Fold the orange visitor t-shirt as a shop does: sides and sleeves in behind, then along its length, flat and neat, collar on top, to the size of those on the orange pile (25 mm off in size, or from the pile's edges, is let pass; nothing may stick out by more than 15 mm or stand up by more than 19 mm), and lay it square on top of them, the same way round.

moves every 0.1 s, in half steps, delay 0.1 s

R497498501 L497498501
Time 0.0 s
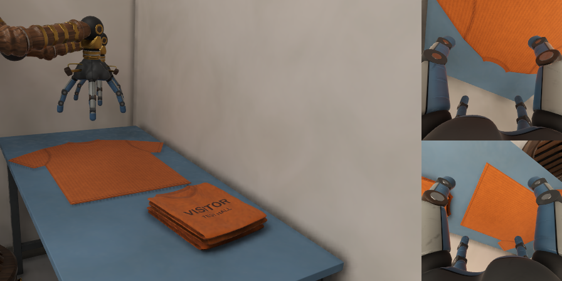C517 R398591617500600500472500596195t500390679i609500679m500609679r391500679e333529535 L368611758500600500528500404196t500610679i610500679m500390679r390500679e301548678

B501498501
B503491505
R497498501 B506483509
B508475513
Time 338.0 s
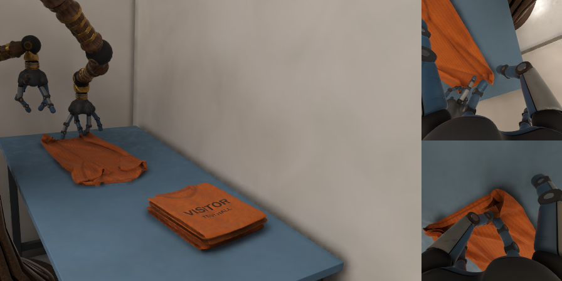C517 R343661767500600500579500439000t500493679i615500677m504511677r384500677e387547682 L307618710500600500440500420035t500527679i646500658m500472679r354500657e207573697

R497500497
R493502495500502500500
R491504495
R491502496498502499500
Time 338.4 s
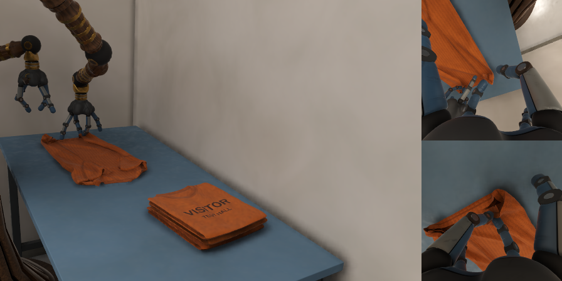C517 R342662766500600500579500438000t500493679i615500677m504511677r384500677e386547682 L307618710500600500440500420035t500527679i646500658m500472679r354500657e207573697

R491502496498504499500
R493502497500504500500
R493502495502504501500
R493502495
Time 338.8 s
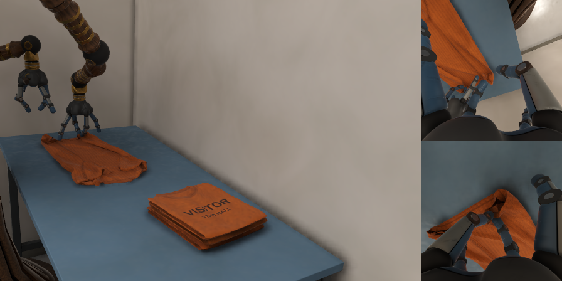C517 R340663766500600499577499437000t500493679i615500677m504511677r384500677e384547683 L307618710500600500440500420035t500527679i646500658m500472679r354500657e207573697

R495500496500502500500
hold
hold
hold
Rt500527480i503500499m496467474r497500499
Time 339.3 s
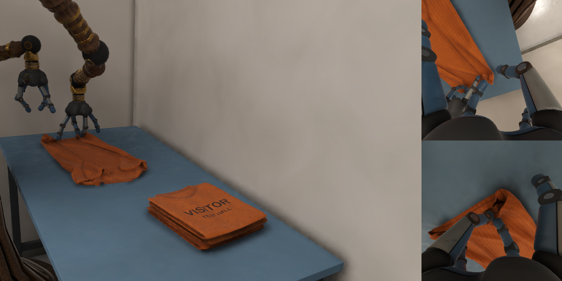C517 R339663766500600499576500436000t500493679i615500677m504511677r384500677e383548683 L307618710500600500440500420035t500527679i646500658m500472679r354500657e207573697

Rt500509490i513500494m496485488r486500492
Rt500486499i522500488m496507499r483500490
Rt500484499i521500487m496516503r479500487
Rt500480501i516500489m496520505r481500487
Rt500489501i511500491m499512503
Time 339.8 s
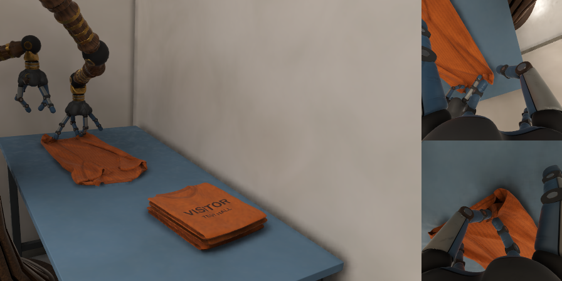C517 R339663766500600500576500436014t500482678i635500666m501516676r366500667e383548683 L307618710500600500440500420035t500527679i646500658m500472679r354500657e207573697

Rt500496501m500504501
Ri503500497r497500497
Rt500501500
hold
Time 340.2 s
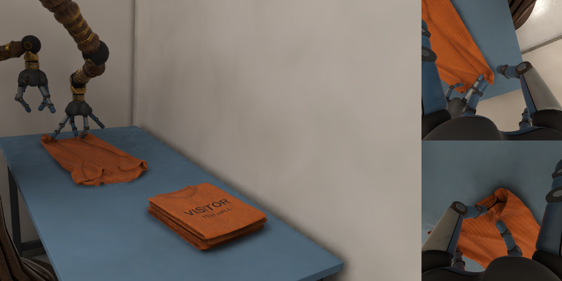C517 R339663766500600500576500436036t500472679i646500658m500528679r356500660e383548683 L307618710500600500440500420035t500527679i646500658m500472679r354500657e207573697

hold
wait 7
R501482496 L499498497500502500500
R500466496 L499498497500504500500
R501460496500498500500 L500500496500504500500
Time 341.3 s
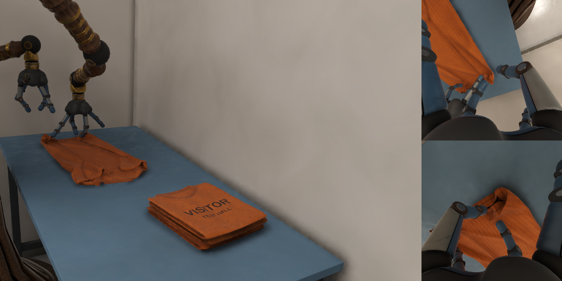C517 R339661766500600500576500436036t500472679i646500657m500528679r357500660e384548682 L306618710500600500439500421035t500527679i646500658m500472679r354500657e206573697

R502460494500496500500e520486503 L501500496500504500500
R502460494500496500500e522484504 L501498498500506500500
R504462495500494500500 L499498497500506500500
R502464494500494500500 L499500497500506500500
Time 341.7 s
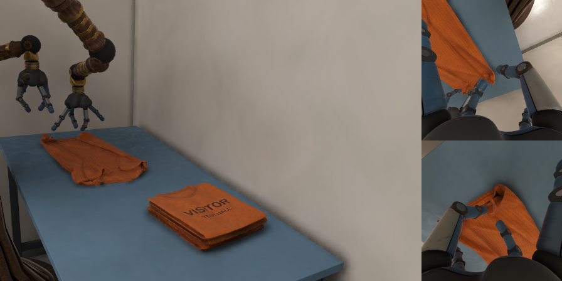C517 R339652765500600500578500438036t500472679i646500657m500528679r357500660e390545682 L306618710500600500436500423035t500527679i646500658m500472679r354500657e206573698

R505462493500494500500 L501500498500508500500
R509460488500490500500 L503498499500508500500
R515460482498488499500 L503498499500510500500
R522460476497484501500e537482493 L504500501500512500500
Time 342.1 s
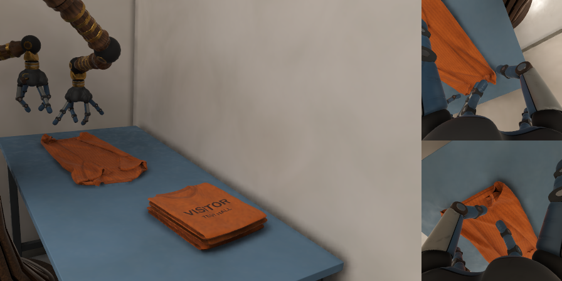C517 R341643764500600501582500443036t500472679i646500657m500528679r357500660e396544680 L306618710500600500431500427035t500527679i646500658m500472679r354500657e206572699

R528458472499480502500e545480487 L505502504502514501500
R532456467500478500500e550484481 L505502504502514501500
R536458460498476499500e551484479 L505502504500516500500
R542458458498472499500e552482475 L507500505500516500500
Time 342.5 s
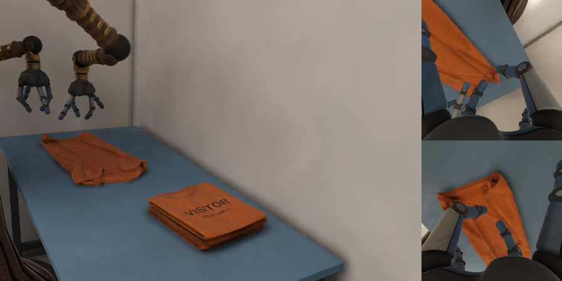C517 R347634758500600501590500457036t500472679i646500657m500528679r357500660e407540676 L307619711500600500424500435035t500527679i646500658m500472679r354500657e206571702

R544458457498470499500e556478472 L509500505500518500500
R546460453497470501500e557476468 L509502505500518500500
R550462453497468501500e556474466 L510504508500518500500
R551464451498468499500e555472463 L510504508500520500500
